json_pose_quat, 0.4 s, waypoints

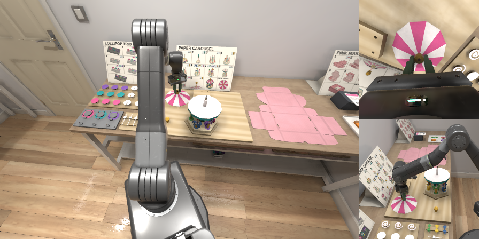R 604 -305 81, 0 0 -100, -8 100 0, 25. Camera -96 -31 685, 59 -24 -77, -38 -92 0
{"arm": {"position": [0.604, -0.305, 0.081], "rotation": [0.001, 0.040, -0.999, 0.001], "gripper": 0.025}}

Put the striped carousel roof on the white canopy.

{"arm": {"position": [0.547, -0.316, 0.233], "rotation": [0.000, 0.040, -0.999, 0.001], "gripper": 0.021}}
